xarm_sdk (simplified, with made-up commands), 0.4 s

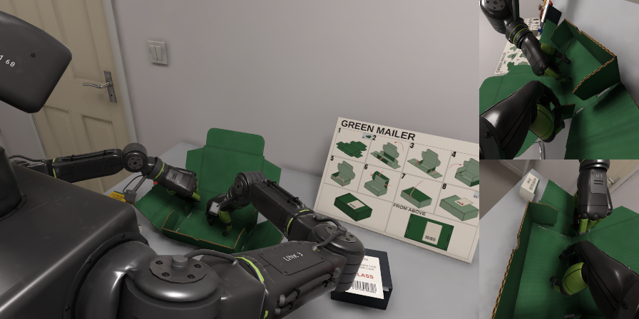R 506 9 837, 1 1 -100, 31 95 1, 24, tips 16 26 123, 15 87 126, 6 43 68, -10 40 61, -21 39 55. L 541 132 871, 46 4 -89, -17 98 -4, 0, tips 16 -38 105, 19 -52 108, 7 -45 63, -10 -42 57, -22 -41 51. Base. Camera -121 -380 1488, 77 40 -50, 45 -89 -1
right.set_servo_cartesian([505.9, 9.3, 836.8, 179.5, 0.2, 161.7])
right.set_gripper_position(211)
right.move_thumb(15.7, 26.5, 123.2)
right.move_index(14.6, 87.1, 125.6)
right.move_middle(6.2, 43.5, 68.4)
right.move_ring(-9.7, 40.2, 61.0)
right.move_little(-21.1, 39.4, 54.8)
left.set_servo_cartesian([541.4, 132.1, 870.6, -177.6, 27.1, -169.1])
left.set_gripper_position(0)
left.move_thumb(15.9, -38.5, 105.1)
left.move_index(19.2, -52.3, 108.1)
left.move_middle(6.7, -45.3, 62.5)
left.move_ring(-10.1, -42.0, 56.5)
left.move_little(-21.6, -41.1, 51.2)
base.move(0.0, 0.0, 0.0)

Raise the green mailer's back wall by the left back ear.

right.set_servo_cartesian([502.5, 1.3, 819.9, 182.2, -0.2, 161.6])
right.set_gripper_position(535)
right.move_thumb(14.8, -8.3, 122.8)
right.move_index(14.7, 94.2, 125.2)
right.move_middle(6.2, 43.7, 74.7)
right.move_ring(-9.6, 40.1, 65.9)
right.move_little(-20.7, 39.4, 59.1)
left.set_servo_cartesian([537.8, 134.3, 855.2, -178.6, 26.1, -169.7])
left.set_gripper_position(2)
left.move_thumb(21.0, -60.2, 91.0)
left.move_index(24.3, -31.1, 90.9)
left.move_middle(6.6, -45.3, 62.4)
left.move_ring(-10.1, -43.1, 55.4)
left.move_little(-21.6, -42.1, 51.1)
base.move(-0.2, -0.2, -0.1)
